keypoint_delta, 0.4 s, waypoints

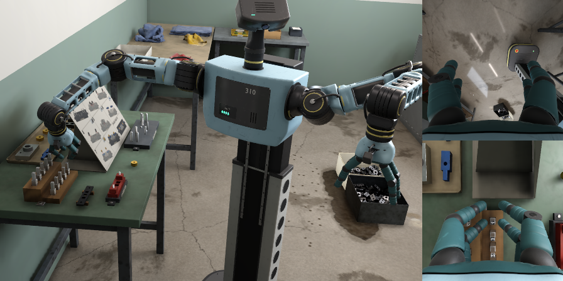R -483 766 1519, 2 87 50, 100 0 -5, 19, tips 19 -18 132, 19 18 131, -19 18 131, -19 -18 131. L 407 548 974, 0 100 0, -84 0 54, 112, tips 19 66 131, 19 -66 131, -19 -66 131, -19 66 131. Base. Camera 867, 2 41 91, 100 -5 0

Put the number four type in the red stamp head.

R502525497502499502493499502t500501500i500501499m500501499r500499499 L500500500 B500500500
